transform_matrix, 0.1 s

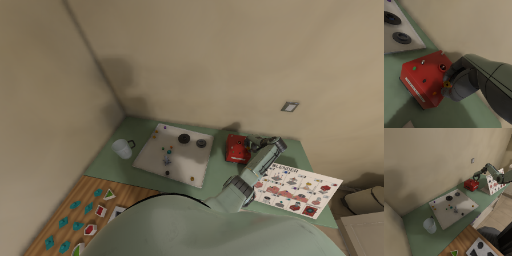R 334 -630 160, 1 -1 -100, 94 -34 1, 18, tips 20 38 149, 30 75 150, 8 74 149, -14 52 67. Base. Head -29 49. Camera 98 -37 953, 57 -31 -76, -48 -88 0
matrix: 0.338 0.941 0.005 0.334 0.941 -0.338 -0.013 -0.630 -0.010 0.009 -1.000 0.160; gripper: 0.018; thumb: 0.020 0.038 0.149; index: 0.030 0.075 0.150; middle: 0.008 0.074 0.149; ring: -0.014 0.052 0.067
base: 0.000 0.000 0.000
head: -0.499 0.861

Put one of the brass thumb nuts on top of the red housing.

matrix: 0.338 0.941 0.006 0.334 0.941 -0.338 -0.015 -0.630 -0.012 0.010 -1.000 0.154; gripper: 0.003; thumb: 0.021 0.053 0.145; index: 0.029 0.067 0.147; middle: 0.008 0.067 0.147
